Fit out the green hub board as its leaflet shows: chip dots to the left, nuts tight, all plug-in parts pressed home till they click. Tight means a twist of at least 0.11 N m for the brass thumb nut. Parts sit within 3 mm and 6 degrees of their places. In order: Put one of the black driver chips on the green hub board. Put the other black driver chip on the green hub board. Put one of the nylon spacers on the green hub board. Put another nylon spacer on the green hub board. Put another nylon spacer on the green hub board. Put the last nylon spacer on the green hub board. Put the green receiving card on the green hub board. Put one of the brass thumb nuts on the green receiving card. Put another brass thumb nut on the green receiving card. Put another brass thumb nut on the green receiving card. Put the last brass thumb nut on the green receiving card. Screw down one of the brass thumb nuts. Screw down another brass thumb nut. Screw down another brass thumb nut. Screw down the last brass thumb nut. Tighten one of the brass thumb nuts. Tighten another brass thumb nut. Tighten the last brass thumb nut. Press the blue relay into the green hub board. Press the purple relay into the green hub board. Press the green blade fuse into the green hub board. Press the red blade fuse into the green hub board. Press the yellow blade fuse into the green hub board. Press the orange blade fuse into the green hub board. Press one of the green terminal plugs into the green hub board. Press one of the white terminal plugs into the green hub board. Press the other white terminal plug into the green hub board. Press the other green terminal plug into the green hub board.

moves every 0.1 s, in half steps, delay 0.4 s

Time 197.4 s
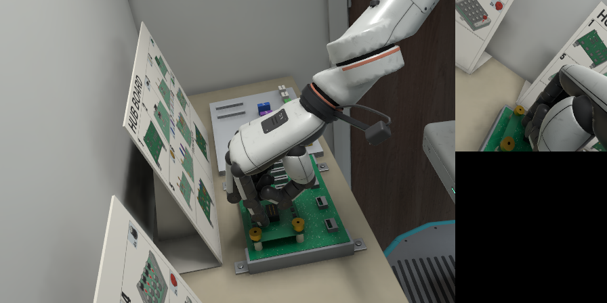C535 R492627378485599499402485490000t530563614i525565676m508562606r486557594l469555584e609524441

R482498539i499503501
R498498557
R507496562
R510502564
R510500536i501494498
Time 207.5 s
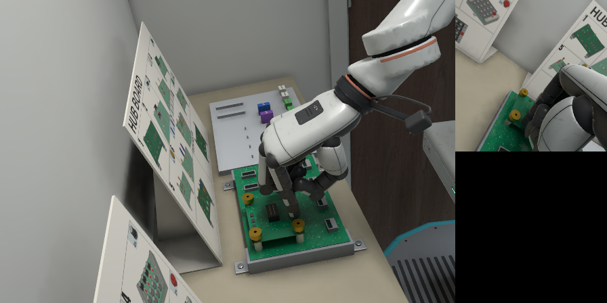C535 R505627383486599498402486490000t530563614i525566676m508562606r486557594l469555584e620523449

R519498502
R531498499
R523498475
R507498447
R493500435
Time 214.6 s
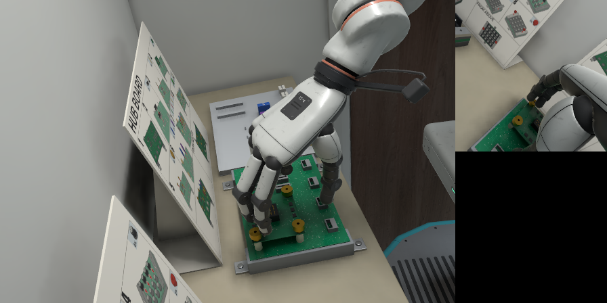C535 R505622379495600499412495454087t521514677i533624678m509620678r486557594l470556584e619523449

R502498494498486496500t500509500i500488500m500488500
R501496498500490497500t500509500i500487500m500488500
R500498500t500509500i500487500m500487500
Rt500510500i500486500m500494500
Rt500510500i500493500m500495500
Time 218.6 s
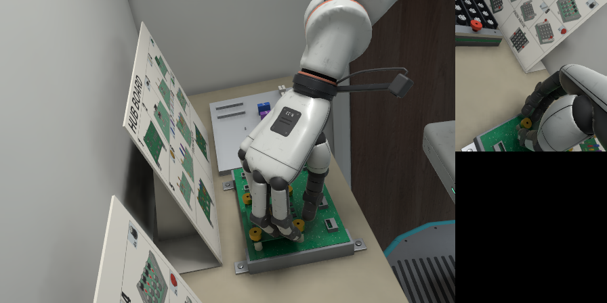C535 R505626376501600500424501435022t521544676i533588678m509588677r486557594l470555585e613523445

Rt500498500i500496500m500496500
R502500501500502500500i500499500m500496500
R502500501500514500500t500504499m500499499
R503500502501528498500t501514497i499495498m500496498r500501497l501500497
R503498502500536500500t502522494i498491497m500492496r500500496l501501496
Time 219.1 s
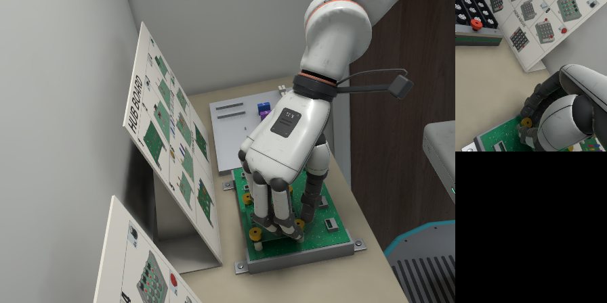C535 R506626376501600500424501435013t521548676i534583678m509582678r486557594l470555585e613523445

R502498501500538500500t503522493i498489496m500489495r500500496
R501496498502540501500i498489496m499488495r500500496l501501496
R501496498502542501500t504521493r500500496
R501496498502544501500r500501496l501501497
R500496500502546501500r500501496l500501497
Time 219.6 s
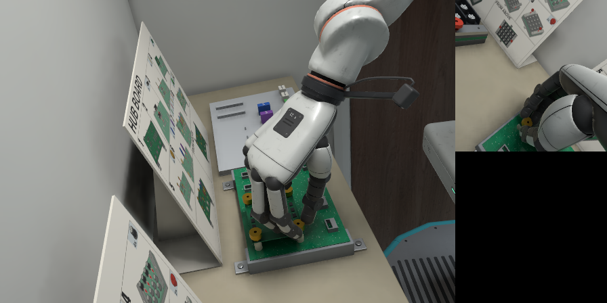C535 R506627376502600500411501455009t520551676i534582678m509581678r486557590l470556581e614523446

R498496499502550501500
R498496499502552501500t507520493r500501496l500501497
R500496500502552501500
R500496500500552500500t510521493i498493498m500488494r499501497l500501497
R499498502501554498500t511521493r499501497
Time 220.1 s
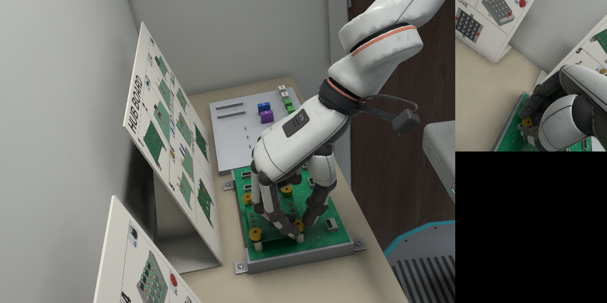C535 R506627376501600500400501497007t517552676i534579677m508581677r486558584l470558576e613524443

R499498502501554498500
R499498502501554498500t514521493m499486493r500502498
R500498503501554498500
R500498503501554498500t517521493r500502499
R499498502501546498500
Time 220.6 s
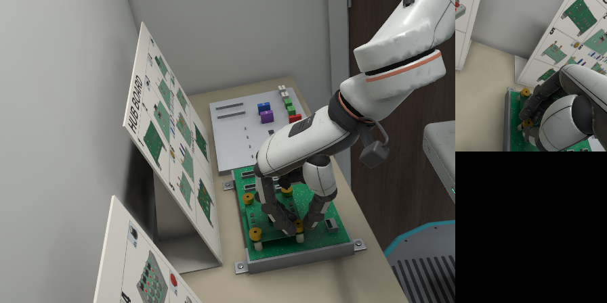C535 R505626375500600499410501543007t514552675i533577677m509583678r486559580l469559573e606525435

R498498499501526498500t517521493i497490496m500491496
hold
Rt519521493
Rt512522492
Rt505513496i499494498m499493497
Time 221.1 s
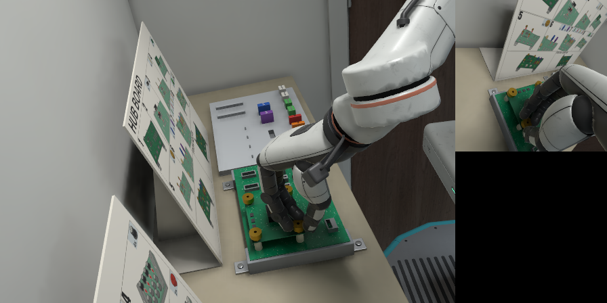C535 R505626376500600500434500575006t514552675i534580678m508579676r486561579l469559573e598529426

Rt499502500i500499500m500499500
Rt498499500i500501500m500501500
Rt499499500i500502500m501502500
Rt500498500i500502500
Ri500503500m500502500
Rt501495500i500506500m500506500r500498503l500499502
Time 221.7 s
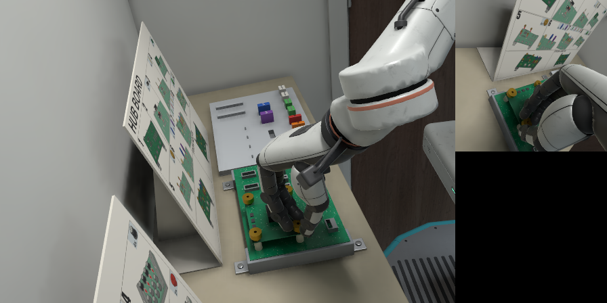C535 R505626376501600500434500575010t521550677i534580678m509581678r486561579l469559573e598529426

Ri500506500m500507500r500498505l501496504
Rt500497500r500495507l501497507
Rm500502500r500498508l501499504
Rr500500506l501500503
R503496502r500500504l500500502
R502496504500490500500r500500503l500500502
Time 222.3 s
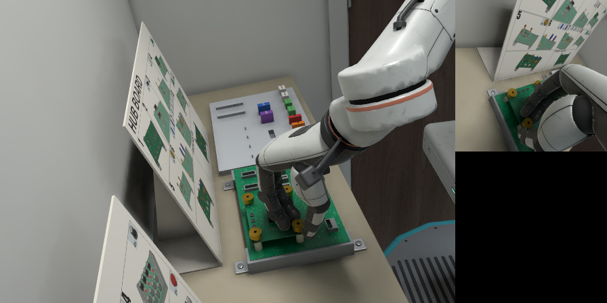C535 R505626375501600500435501576022t522544676i534588678m509588677r486559583l469556576e598529426

R502496504500468500500r500500503l500500502
R502496504500446500500r500500503l501500502
R503496502499430502500l501500502
R503496502499422502500l500500503
R503496502497418500500m500500501l500500502
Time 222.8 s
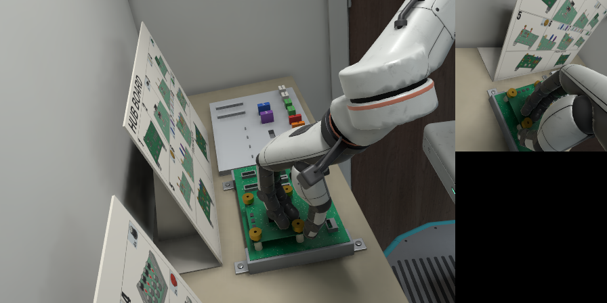C535 R505626376501600500430501572024t521544677i534588678m509589677r486557591l469556581e600528428

R502498504496422502500m500500501
R500496503496436502500
R500496503496448502500
R500496503496456502500
R500498503497458500500
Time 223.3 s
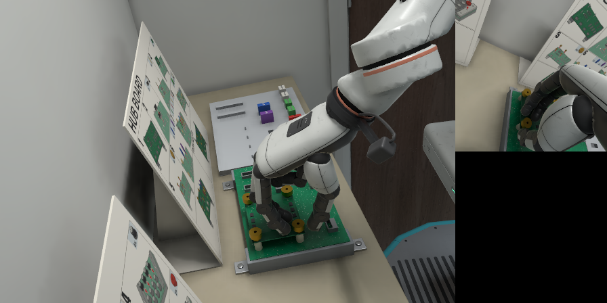C535 R506626376502600501401502511023t521544677i534588678m509589678r486557594l469556584e611524442

R500498503497458500500
R500498503497460500500
R499498504499464502500
R500498503497466500500
R500500503498470499500
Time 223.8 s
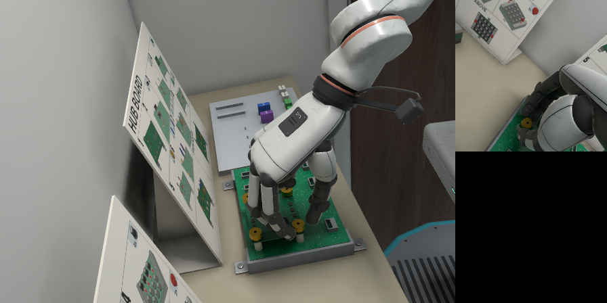C535 R506626376501600501407502464023t521544677i534588678m509589678r486557594l469556584e614523445

R500498503498480499500
R502498501498490499500
hold
hold
R500500500t500502500i500498500m500497500
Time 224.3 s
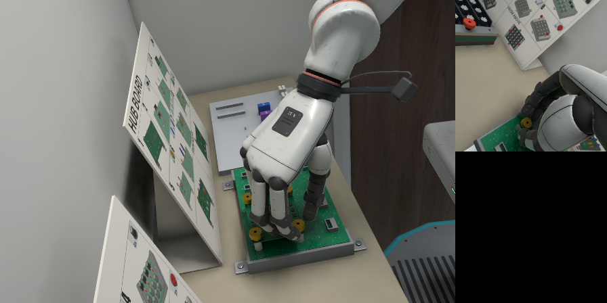C535 R505626376501600501423501436023t521544677i534588678m509589678r486557594l469556584e613523445

R502502501t500505500i500496500m500495500
Ri500496500m500495500
R500500503t500504500i500495500m500494500
Rt500504500i500495500m500494500
Rt500499500i500495500m500494500
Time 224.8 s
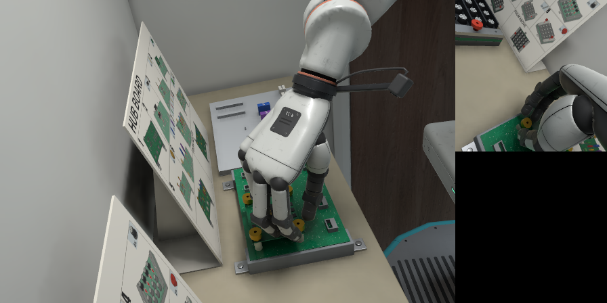C535 R505626376501600501424501434021t521545677i534588678m509588678r486557594l469556584e612524445

Rt500499500i500498500m500499499
R502498501500502500500t501511496i499496498m499495497r500501498l501500499
R503498502500516500500t502523492i498492496m499490494r500500496l501501496
R503498502500530500500t503531488i497487495m499486493r500500496
R503496500500536500500t503529489r500500496l501501496
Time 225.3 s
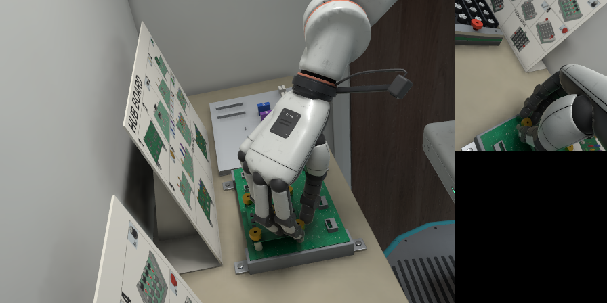C535 R505627376501600501424501435012t521548677i534581678m509581679r486557594l469556584e612524445

R501496498500536500500t505528490m499486493r500500496l501501497
R501496498502538501500r499500496l500501497
R500496500502540501500t508528490m499485493r499501496l500500497
R500496500502542501500r500501496l500501497
R500496500500544500500
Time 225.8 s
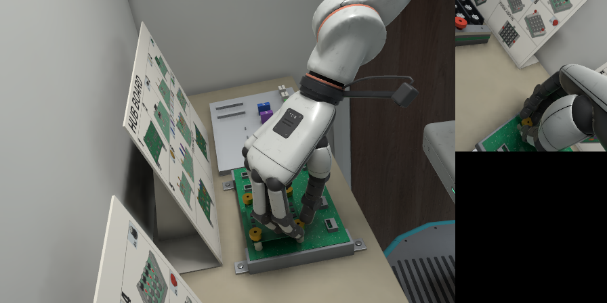C535 R506627376502600500412502452007t518551675i534579677m509581678r486557589l470557580e614523445

R500496497500552500500t511528490i497488495r500501496l500501497
R500496497502564501500
R498496496503574500500t512527490r499501497l500501497
R497498498503582500500
R496498499503584500500t513527490m500484492r499502499
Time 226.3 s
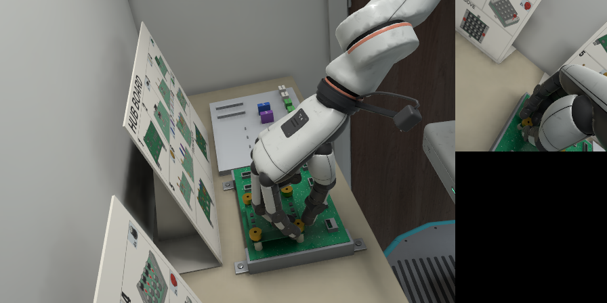C535 R506627376502600499401501490006t516552675i534579677m508580677r486558583l470558575e613524443

R497498500503584500500
R497498500502570497500t518527490i497493497m499482491r500502499
R499498502502538497500t520527490r500502499
Rt523527490
R500498503
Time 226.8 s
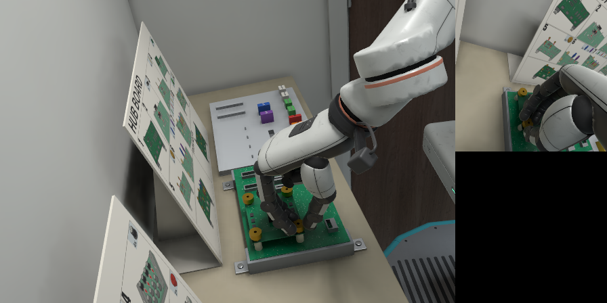C535 R505626375500600499418500557005t512553675i534576676m509582678r486559580l469560572e601527430

Rt523527490i497488495m500487494
Rt512515496i498493498m500493497
Rt501502500i500499500m500499500
Rt499499500i500501500m500501500
Rt500499500i500502500m500501500
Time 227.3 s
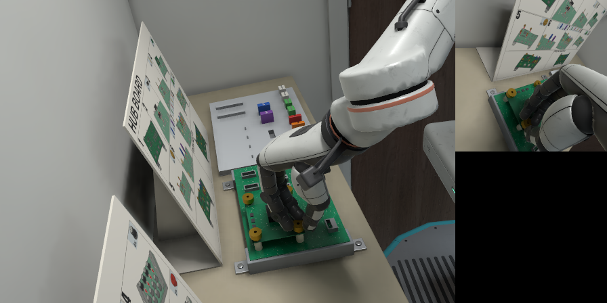C535 R505626376501600500434500575004t513553675i533579677m507578677r486561579l469560572e598529425

Rt502499499m500502499
Rt502498500i500503500m500502500
Rt506494501i500506500m500507500r500499502l500499502
Rt509493501m501508500r500497509l501497508
Rt510494502i500505501m502509500r500499507l501498506
Rt506498501m502503501r500499504l501496505
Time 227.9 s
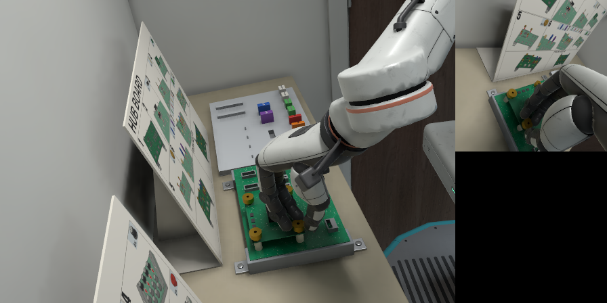C535 R505626375500600501435500576010t510550675i533581677m507581677r486561579l469560572e598529425

R503498502r500497505l501499506
R505496504m500498500r500497505
R506496505t500501500
R503496505r500500503l500500502
Rr500501502
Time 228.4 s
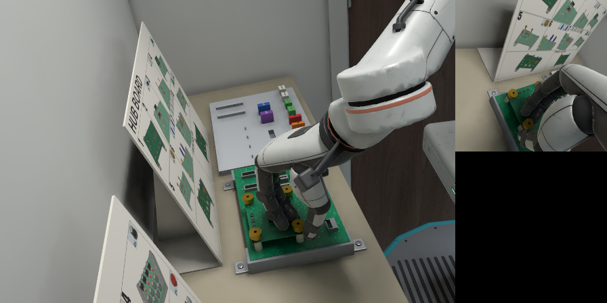C535 R505626375501600500435500576025t521543677i533588678m509591678r486559586l469556579e597529425

Rr500501502
hold
R502498501499488502500
R502498501499466502500
R500498503500444500500
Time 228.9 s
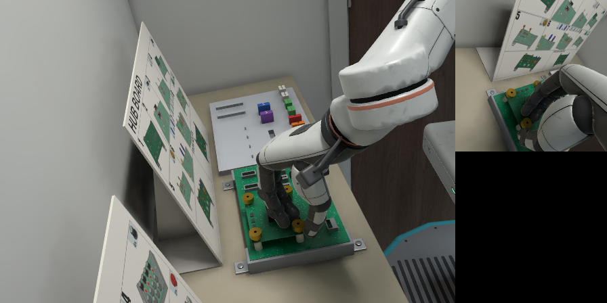C535 R505626376501600500435500576023t521544677i533588678m509589678r486556593l469555585e598529426

R500496503500428500500
R503496502497420500500
R503496502496418502500
R502498504496424502500
R502496504497436500500
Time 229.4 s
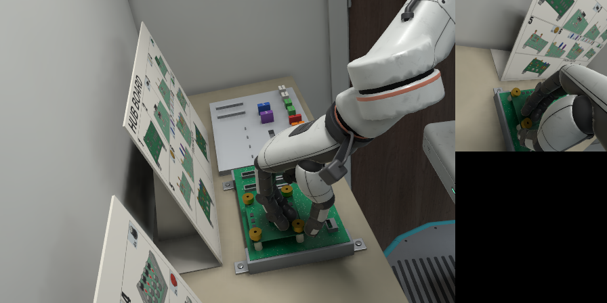C535 R505626376501600501415500553023t521544677i533588678m509589678r486557594l469555585e605526434

R502496504497448500500
R500496503498454503500
R500496503496456502500
R500496503497460500500
R499498504497462500500
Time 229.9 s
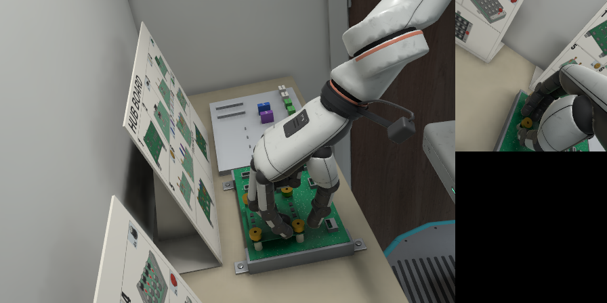C535 R506626376502600501401502487023t521544677i533588678m509589678r486557594l470555585e613523444

R500500503498462499500
R500500503498466499500
R499498502497472500500
R499498502497480500500
hold
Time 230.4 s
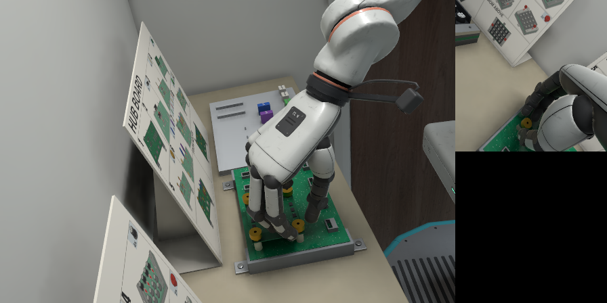C535 R506626376501600501413501450023t521544677i533588678m509589678r486557594l469555585e614523445

R502498501
hold
hold
R500500503t500505500i500495500m500496500
R500502503
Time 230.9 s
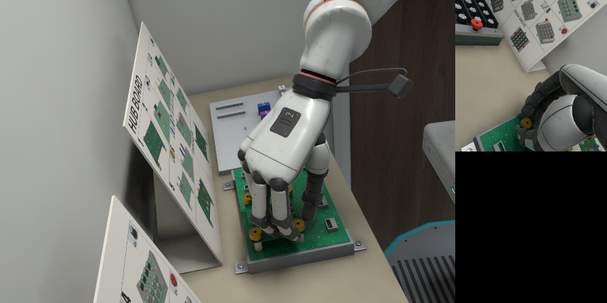C535 R505626376501600501424501435023t521544677i533588678m509589678r486557594l470555585e612524445

Ri500494500m500496500
Rt500504500i500494500m500496500
Rt500499500i500494500m500496500
Ri500499500m500496501
Ri500500499m500495500
R502500501500502500500m500495500
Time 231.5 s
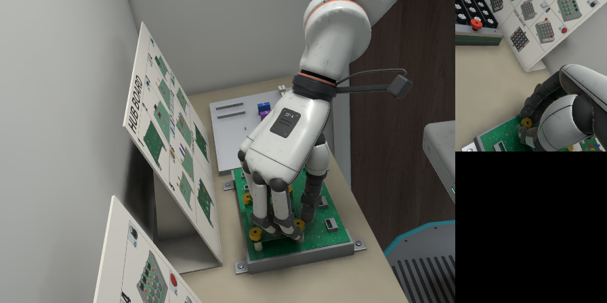C535 R505627376501600500424501435014t521548677i533583678m509584678r486557594l469555585e612524445

R503500502500514500500t500506499i499495499m500498499
R503500502501530498500t501514496i499491498m500495497r500501497l501501497
R504498501500536500500t502521493i498488496m499492494r500500496l501501496
R504498501500538500500t503523492i497486495m499488494r500500496
R502498501502538501500r500500496l501501496
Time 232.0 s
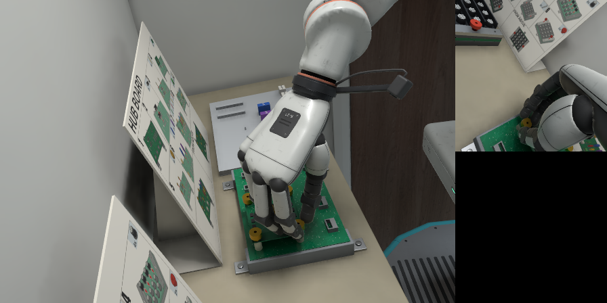C535 R505627376501600500423501436012t521547677i534581678m509579679r486557594l470555585e613523445

R502496501502540501500t506521493m499487494r500500496
R502496501502544501500t507522493r500501496l501501497
R502498501500548500500t508516495i498491497m499489495r500501496l500501497
R502498501500550500500t510519494i498490496m500488494r499501496l500501497
R500496500502552501500t511521493i497489496m500488494r499501496l500501497
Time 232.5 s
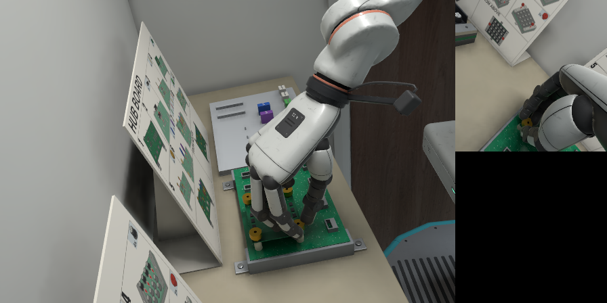C535 R506627376501600500406501465008t517551676i534578678m509581678r486557588l470557580e614523445

R500496500503552500500t511522493i496488495m500487494r499501496l500501497
R500498500503552500500t511522493l500501497
R500498500503552500500r500502498
R499498502503552500500t509520494i498491497m499487494
R500498503501552498500t511523493m499485493r500502499
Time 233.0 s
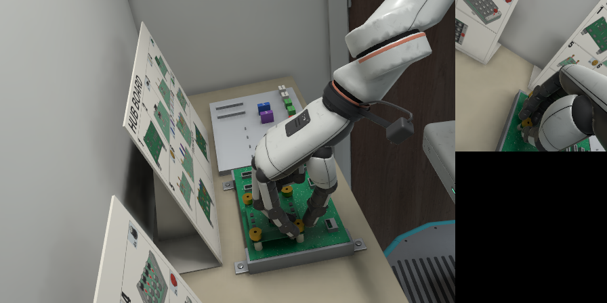C535 R505626376500600499401500511007t519551676i534577678m509580678r486558582l469559575e611524441

R500498503501554498500t513523492
R500500503501554498500t514524492
R502500504501544498500m498483492
R503502505501524498500t506522493i498495498m498482491
hold
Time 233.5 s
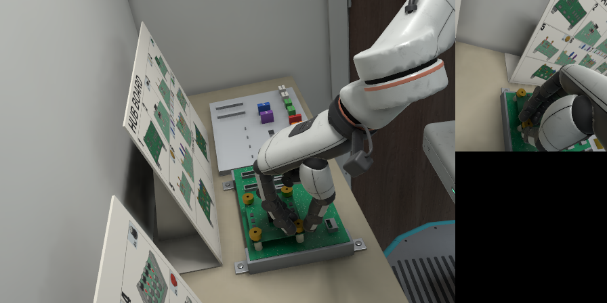C535 R505626375500600499418500557007t515550676i534574677m510582679r486560580l469559572e602527430

Rt503521493i499497499m498481491
Rt498516494i499494497
Rt498510497i499496498m499489495
Rt500502500i500499500m501498500
Rt500499500i500501500m501501500
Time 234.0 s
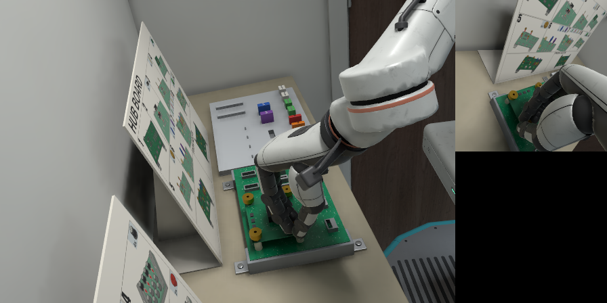C535 R504626375499600500434499575001t528555675i532572676m510583679r486561579l469560572e598529425

Rt500499500i500502500m501502500
Rt500498499i500503500m500502499
Ri500503500m500502499
Rt497492500i501511501m499505499r500499502l501498503
Rt494490501i501514501m499504499r500499505l501497504
Rt492489501i500515501m499502499r500496507l501497508
R502498501t495496501i500507501r500498508l500498507
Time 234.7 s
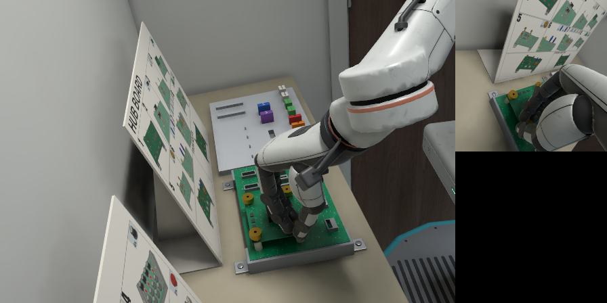C535 R504626375499600500435499576007t529552675i533574676m510586679r486561579l469560572e598529425

Rt498501501i500501501m500499500r500500506l500499504
R503496502t500503500r500501505l500500502
R503494502r500500503l501500502
Rr500500503
Rr500499502l501500503
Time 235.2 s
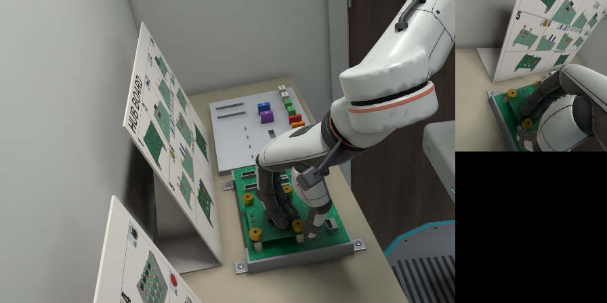C535 R505626376500600500434500576028t522541677i534591678m509590678r486557588l469556581e598529426

Rr500499502
hold
R500494503
R500482503500494500500
R496472502500488500500
R493472502500478500500
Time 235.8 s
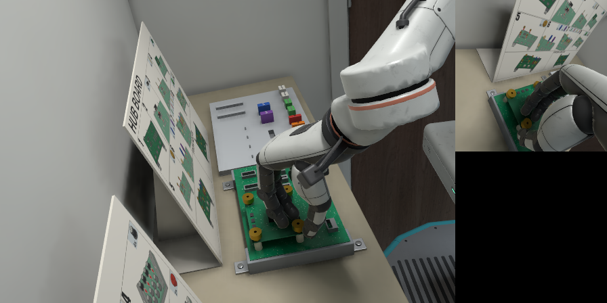C535 R505626376500600500434500575024t522544676i534589678m509589678r486557594l470556584e598529426

R492478501500470500500
R492482501499466502500
R489486501499466502500
R489490501500464500500
R489490501500464500500
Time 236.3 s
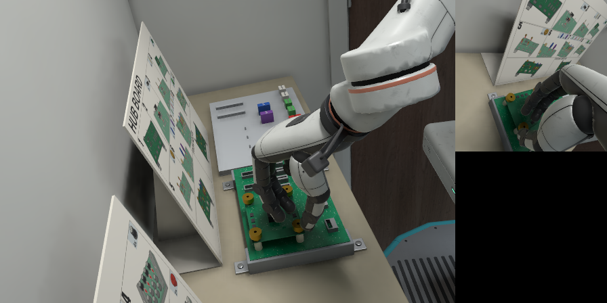C535 R504621376500600501425500566024t522544676i534589678m509589678r486557594l470556585e601527430

R492492501497464500500
R492492501497464500500
R489494501499464502500
R489494501499464502500
R490496502497464500500
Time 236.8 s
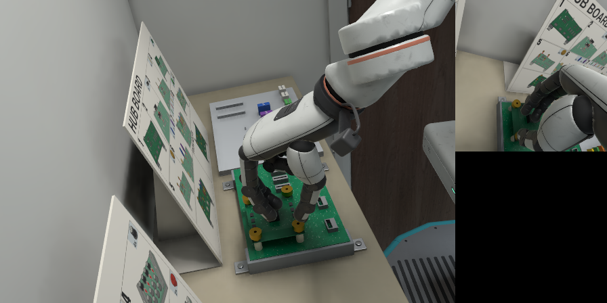C535 R501618375501600501408500538024t522544676i534589678m509589678r486557594l470556585e606525436

R489496501497464500500
R489500501497466500500
R489500501497464500500
R489498501499464502500
R489498501498464503500
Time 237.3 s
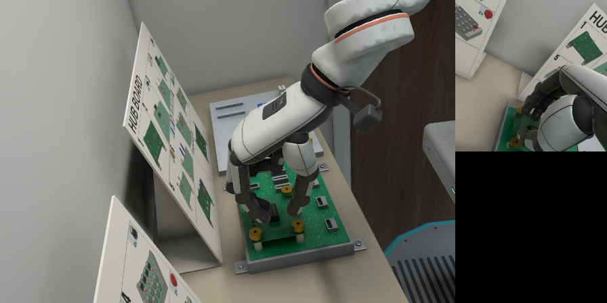C535 R498617375501600501400501504024t522544676i534589678m509589678r486557594l470556585e609524440

R489500501497464500500
R489502504497464500500
R488504503497464500500
R489506501497466500500
R489506501498466499500
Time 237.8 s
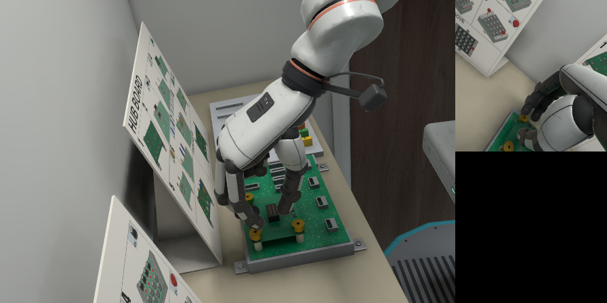C535 R494618375501600501404501470024t522544676i534589678m509589678r486557594l470556585e608524442

R489508501498466499500
R489510501497466500500
R492514501497470500500
R494516501497476500500
R494516501498482499500
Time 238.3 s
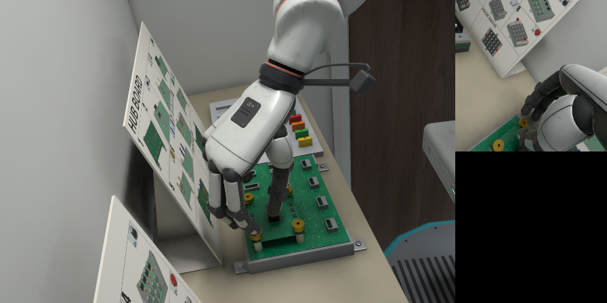C535 R491619375501600502420502440024t522544676i534589678m509589678r486557594l470556585e603525441

R499520502498490499500
R499518502498496499500
R502510501
hold
hold
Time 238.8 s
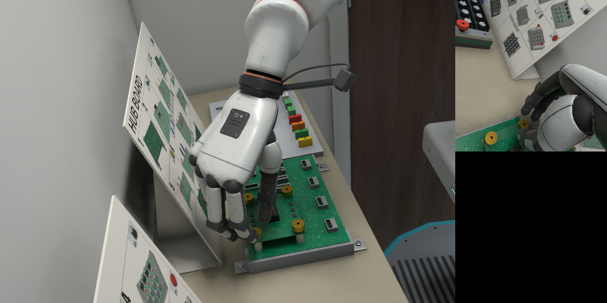C535 R488624374501600501436501423024t522544676i534589678m509589678r486557594l470556585e596527439

hold
hold
R503500502499500502500t499501500i500498500m500498500
R503504502t499504500i500494500m500495500
R503502502499500502500m500495500
Rt500504500i500494500m500495500
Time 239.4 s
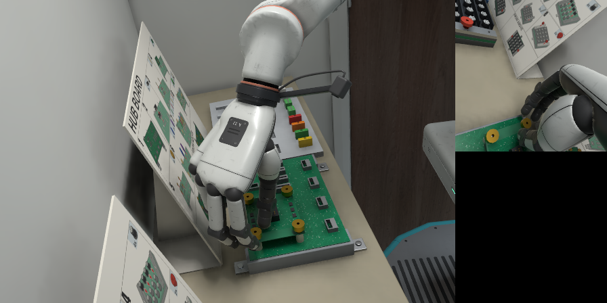C535 R488626374501600500437501423024t522544676i534589678m509589678r486557594l470556585e596527439

R500498503t500504500i500494500m500495500
Rt500504500i500494500m500495500
Rt500499500i499498500m500495500
R503498502500502500500t500504499i499496499m500498499
R503500502500518500500t501513496i498492497m500495497r500501497l500500497
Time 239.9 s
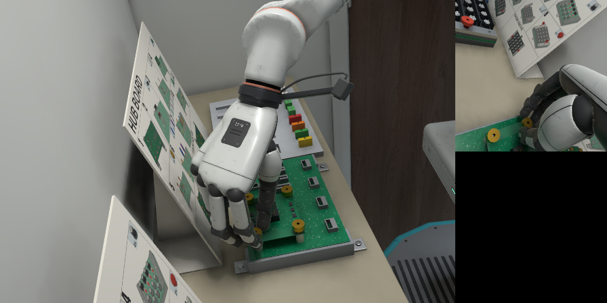C535 R489627374500600500437500423012t521548676i534581679m509583678r486557594l470556585e596527439

R503500502500536500500t502522493i498488495m499491495r500500496l501500496
R503498502500542500500t503524492i497487495m499490495r500500496
R502496501502542501500i497487495m499489495r500500496l501501496
R500496500502540501500r500500496
R500496500502540501500r500500496l501501497
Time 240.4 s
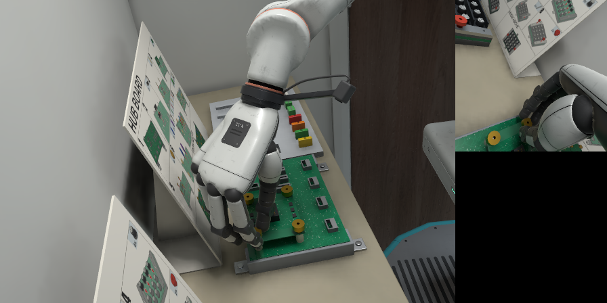C535 R489627374501600500427500432008t520550676i534579678m509580678r486557591l470556582e598526439

R500494500500532500500t507523492i497489496r499501496l500501497
R502494501500518500500t508520493i497491497r499501496l500501497
Rt509523492i497490496m500488494r499501496l500501497
Rr500501496l500501497
Rl500501497
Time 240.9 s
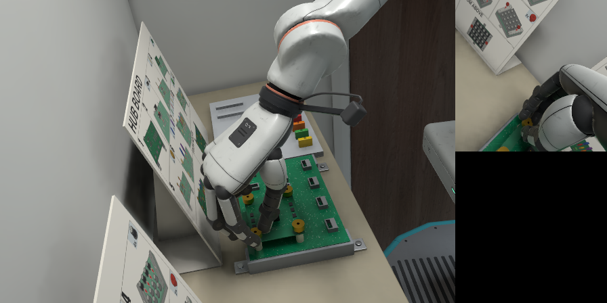C535 R489627374501600500407501462006t517551676i535577678m508581678r486557586l470557577e602525439

R502496501500508500500r500502498l500501498
R502496501500526500500
R503496500501540498500
R501496498501546498500t509523492m499487494r499502499
R500496500502548501500
